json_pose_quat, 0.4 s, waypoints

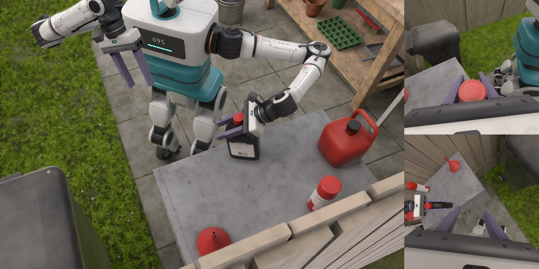R 365 49 332, 19 40 -90, 8 -92 -39, 70. L 323 310 146, 21 -73 -65, -94 -33 6, 45. Camera 948 532 1121, -50 -23 -83, -39 92 -2
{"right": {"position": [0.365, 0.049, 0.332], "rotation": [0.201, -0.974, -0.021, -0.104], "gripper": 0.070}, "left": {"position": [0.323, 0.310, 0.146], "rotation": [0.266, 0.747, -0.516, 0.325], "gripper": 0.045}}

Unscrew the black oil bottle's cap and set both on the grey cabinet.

{"left": {"position": [0.323, 0.341, 0.151], "rotation": [0.333, 0.718, -0.482, 0.376], "gripper": 0.085}}
